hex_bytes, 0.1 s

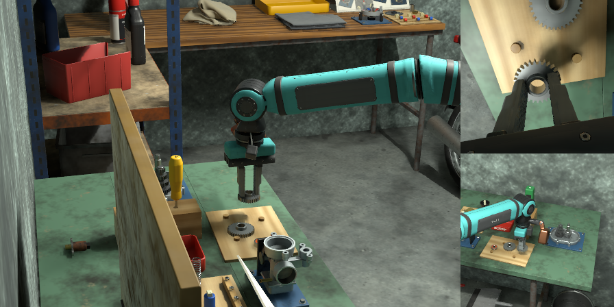R 49 793 1638, 0 100 0, -97 0 -25, 25. Base. Camera 1730, 0 39 92, 100 0 0

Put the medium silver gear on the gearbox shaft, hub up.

7F480C789800800800FDD800800800
